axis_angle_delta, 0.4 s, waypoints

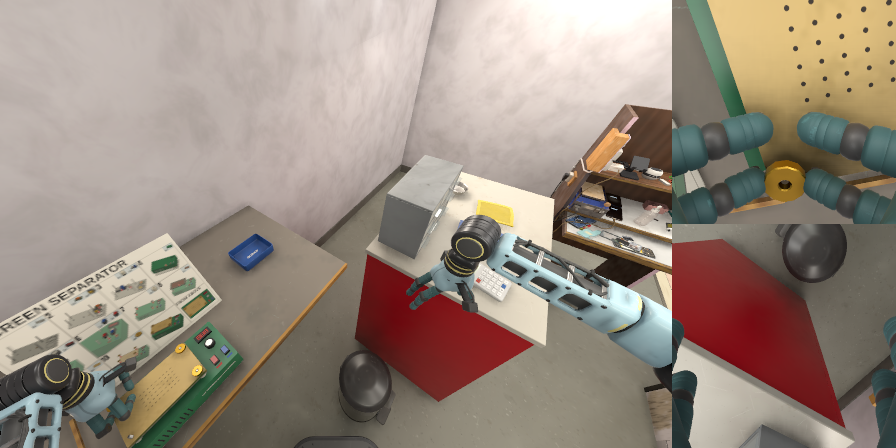R 418 -256 255, 0 0 -100, 0 100 0, 112, tips 19 -66 131, 19 66 131, -19 66 131, -19 -66 131. L 241 505 95, 6 -7 -100, -78 -63 0, 11, tips 19 14 107, 19 -13 106, -19 -17 109, -19 18 109. Base. Head 0 43. Camera 135 1 776, 73 0 -68, 0 -100 0

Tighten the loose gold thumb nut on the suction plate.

right position: 0.0 0.0 0.0; rotation: 0.21 -0.98 -0.03 0.1; thumb: 0.0 0.0 0.0; index: 0.0 0.0 0.0; middle: 0.0 0.0 0.0; ring: 0.0 0.0 0.0
left position: -1.8 -0.4 0.0; rotation: 0.00 0.00 -1.00 52.2; gripper: 1.0; thumb: 0.0 0.0 0.0; index: 0.0 0.0 0.0; middle: 0.0 0.6 -0.4; ring: 0.0 -0.5 -0.2
base: 0.0 0.0 0.0
